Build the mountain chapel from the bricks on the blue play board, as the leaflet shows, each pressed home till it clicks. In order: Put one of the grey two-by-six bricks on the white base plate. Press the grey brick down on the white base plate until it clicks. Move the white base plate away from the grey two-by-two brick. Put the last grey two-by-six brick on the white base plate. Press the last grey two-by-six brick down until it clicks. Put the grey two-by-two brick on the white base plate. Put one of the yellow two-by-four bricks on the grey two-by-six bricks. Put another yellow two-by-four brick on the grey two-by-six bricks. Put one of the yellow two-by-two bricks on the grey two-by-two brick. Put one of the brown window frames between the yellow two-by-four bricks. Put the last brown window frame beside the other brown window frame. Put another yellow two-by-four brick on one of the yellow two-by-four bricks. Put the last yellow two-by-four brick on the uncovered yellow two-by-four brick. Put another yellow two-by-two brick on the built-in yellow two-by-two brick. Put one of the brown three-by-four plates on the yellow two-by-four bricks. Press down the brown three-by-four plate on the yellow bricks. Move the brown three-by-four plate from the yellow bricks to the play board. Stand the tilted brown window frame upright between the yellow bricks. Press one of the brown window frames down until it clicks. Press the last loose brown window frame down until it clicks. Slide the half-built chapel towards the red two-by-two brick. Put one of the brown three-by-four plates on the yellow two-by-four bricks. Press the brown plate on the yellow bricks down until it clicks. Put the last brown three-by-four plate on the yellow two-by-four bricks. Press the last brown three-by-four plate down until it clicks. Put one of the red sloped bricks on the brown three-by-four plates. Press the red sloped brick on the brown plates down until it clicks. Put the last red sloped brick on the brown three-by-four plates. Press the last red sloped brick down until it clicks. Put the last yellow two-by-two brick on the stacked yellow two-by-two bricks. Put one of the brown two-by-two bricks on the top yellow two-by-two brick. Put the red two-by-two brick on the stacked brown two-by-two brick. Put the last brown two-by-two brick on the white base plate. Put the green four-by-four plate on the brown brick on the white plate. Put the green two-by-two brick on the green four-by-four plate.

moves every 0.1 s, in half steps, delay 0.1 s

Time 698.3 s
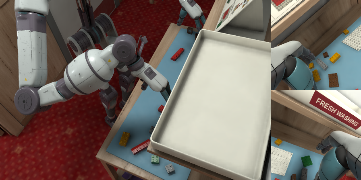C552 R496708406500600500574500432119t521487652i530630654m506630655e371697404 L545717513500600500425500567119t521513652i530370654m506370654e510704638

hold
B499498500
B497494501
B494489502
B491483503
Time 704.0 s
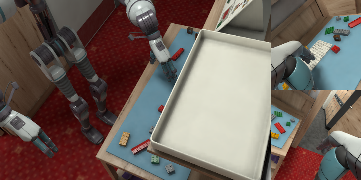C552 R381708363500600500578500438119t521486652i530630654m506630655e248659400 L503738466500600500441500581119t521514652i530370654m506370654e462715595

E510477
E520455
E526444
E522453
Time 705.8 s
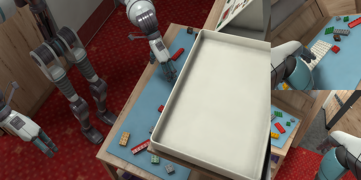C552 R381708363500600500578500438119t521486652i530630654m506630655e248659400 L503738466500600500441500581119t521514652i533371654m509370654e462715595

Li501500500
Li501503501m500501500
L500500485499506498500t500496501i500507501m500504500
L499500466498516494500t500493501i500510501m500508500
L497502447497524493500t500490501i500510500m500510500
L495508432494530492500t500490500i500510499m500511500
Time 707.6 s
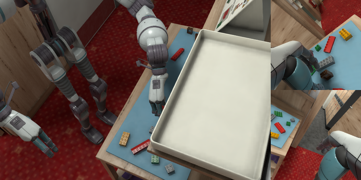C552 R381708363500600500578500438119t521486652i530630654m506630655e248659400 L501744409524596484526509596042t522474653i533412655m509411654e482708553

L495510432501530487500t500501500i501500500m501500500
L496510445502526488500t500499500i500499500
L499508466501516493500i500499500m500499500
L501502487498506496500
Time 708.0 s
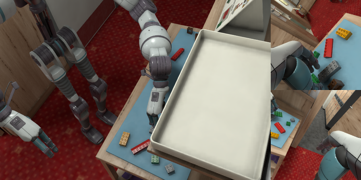C552 R381709363500600500578500438119t521486652i530630654m506630655e248659400 L501747397529594481544504590041t522473653i534412655m509412655e485704541

hold
L499500503
hold
L495506493502500506500
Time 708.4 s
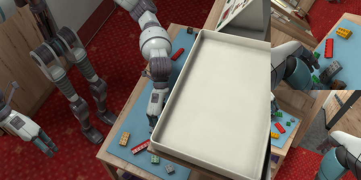C552 R381708363500600500578500438119t521486652i530630654m506630655e248659400 L501746397529594480544505590040t522472653i534412655m509412655e485704541

L489514485507500510500
L483524479508500514500
L478530474510498519500
L486532482512498523500
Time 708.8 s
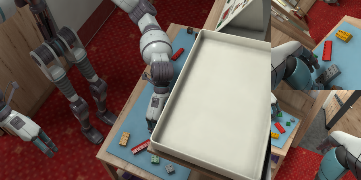C552 R381709363500600500578500438119t521486652i530630654m506630655e248659400 L497752394519597486543505590040t522472653i534412655m509412655e483704534

L498528494513498525500
L505528502513500525500
L504524500512500523500
L504520498508500514500
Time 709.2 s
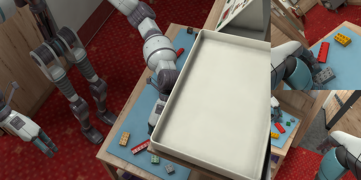C552 R381708363500600500578500438119t521486652i530630654m506630655e248659400 L496757393503600494542504591040t522472653i534412655m509412655e482703528

R499500498 L502518499
L498514501
L498506501500500500500
hold
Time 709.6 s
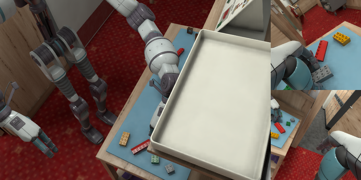C552 R381708363500600500578500438119t521486652i530630654m506630655e248659400 L496760393498600497542504591040t522472653i534412655m509412655e481703525

L503500501
hold
hold
hold
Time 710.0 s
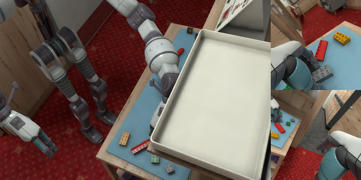C552 R381708363500600500578500438119t521486652i530630654m506630655e248659400 L496760393498600497542504591040t522472653i534412655m509412655e481703525

Lt500497500i500503500m500503500
Lt500495500i500505500m500505500
Lt500495500i500505500m500505500
Lt500496500i500505500m500505500
Lt500496500i500505500m500505500
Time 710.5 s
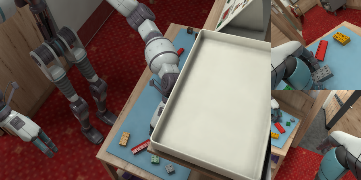C552 R381708363500600500578500438119t521486652i530630654m506630655e248659400 L496760393498600497542504591032t522468653i534416655m509416655e481703525

Lt499500500i500501500m500501500
Lt500489497i499505498m500504498
Lt502476493i498510497m499510496
Lt504467488i498516495m499515493
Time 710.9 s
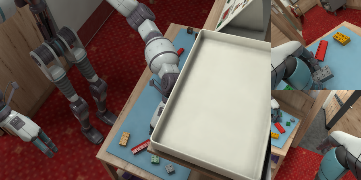C552 R381708363500600500578500438119t521486652i530630654m506630655e248659400 L496760393498600497542504591028t521467653i534418655m509418655e481703525

hold
L500492500500494500500t503468489i498517495m499516494
L500474500499484498500t503469489
L502460504498476496500
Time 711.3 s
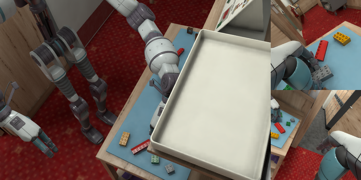C552 R381708363500600500578500438119t521486652i530630654m506630655e248659400 L496759393499600497539503592025t522464653i533419654m509419654e482703526

L503454507498470496500
L507458512498464496500
L511464517498462496500
L518470523497462499500
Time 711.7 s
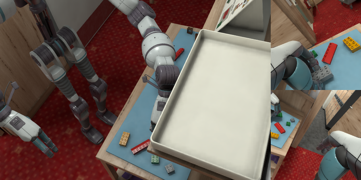C552 R381708363500600500578500438119t521486652i530630654m506630655e248659400 L497750395502600496516504599025t522465653i533419654m508419654e482705534

L528476530498462501500
L533484538500464500500
L542492547501464502500
L547500554501462502500
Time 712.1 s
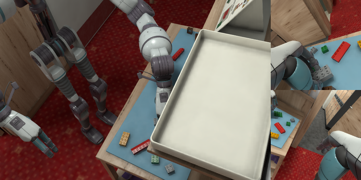C552 R381708363500600500578500438119t521486652i530630654m506630655e248659400 L503745401503600495491505599025t522465653i533419654m508419654e481708540

L548504556501462502500
L548506556503464501500
L548508556503464501500
L547510554503462501500
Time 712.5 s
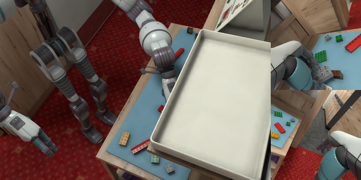C552 R381708363500600500578500438119t521486652i530630654m506630655e248659400 L513746413502600497464504593025t522465653i533419654m508419654e479711549

L545514555502462499500
L544512553500464500500
L542514552500464500500
L538518549502462499500
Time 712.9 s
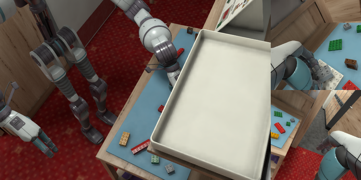C552 R381708363500600500578500438119t521486652i530630654m506630655e248659400 L523748425501600497439503579025t522465653i533419654m508419654e475714556

L536520544501462497500
L530522535501464497500
L522524526502468499500
L511522515502476499500
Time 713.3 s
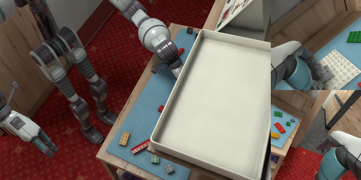C552 R381708363500600500578500438119t521486652i530630654m506630655e248659400 L531752435502600497419503559025t522465653i533419654m508419654e470718559

L505512507
L500504500502496499500
hold
hold
